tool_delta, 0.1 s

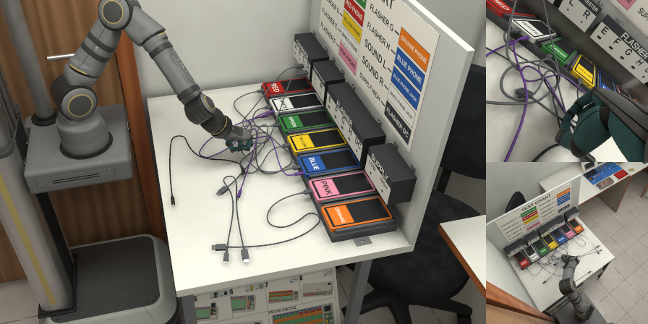R -20 929 1134, -1 99 14, 99 0 12, 0, tips 15 34 90, 17 41 91, 6 38 53. Base. Camera 1760, -1 65 76, 100 1 0

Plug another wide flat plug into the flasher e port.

R496499498t501509495i501492495m500500500
